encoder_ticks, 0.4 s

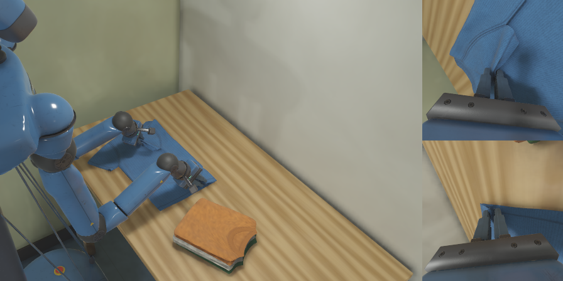R joints -5 4 111 -3 -73 -85, 597 -185 830, 67 0 -74, -74 0 -67, 13. L joints -21 5 113 -28 -97 137, 524 153 830, 46 32 -83, -68 -48 -56, 14. Torso joints 589. Base. Camera -148 -1115 2016, 49 59 -64, 80 -60 6
1994,2098,3307,2010,1216,1078,13,1805,2108,3337,1730,943,3612,14,589,0,0,2048

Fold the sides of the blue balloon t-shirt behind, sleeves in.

1994,2109,3303,2009,1209,1077,22,1810,2114,3335,1731,941,3606,24,589,0,0,2048
